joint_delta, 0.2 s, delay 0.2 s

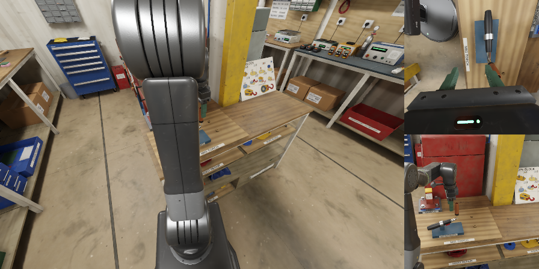R joints 5 18 84 0 78 65, 480 -101 1132, 0 0 -100, 94 35 0, 60. Torso joints 477. Camera -87 -14 1524, 72 -12 -69, -17 -99 0

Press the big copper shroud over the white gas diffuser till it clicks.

done
